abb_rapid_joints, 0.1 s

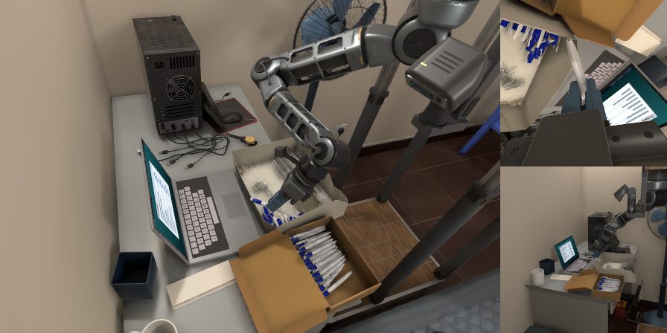R joints 45 62 -116 136 26 -104 -44, 672 108 165, 46 -13 -88, 64 73 23, 10. Torso joints 443. Camera 945 541 823, -28 -64 -72, -94 32 8
MoveAbsJ [45.2,62.0,-115.8,136.3,25.5,-103.9,-44.0], vmax, fine, tool0;
g_MoveTo 10.4;
Set_torso [443.1];

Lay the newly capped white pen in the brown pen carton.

MoveAbsJ [36.4,64.6,-117.3,136.5,31.2,-104.4,-53.2], vmax, fine, tool0;
g_MoveTo 0.7;
